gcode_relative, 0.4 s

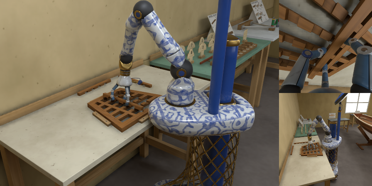R 335 -212 50, 10 9 -99, 73 67 13, 67, tips 0 -5 145, 52 29 147, -53 28 147. Base. Camera 472 1311 791, -14 -90 -42, -99 16 -1

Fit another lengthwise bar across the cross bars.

G91 G1 X0.8 Y1.1 Z-1.0 A-0.9 B0.9 C0.3 S52.5
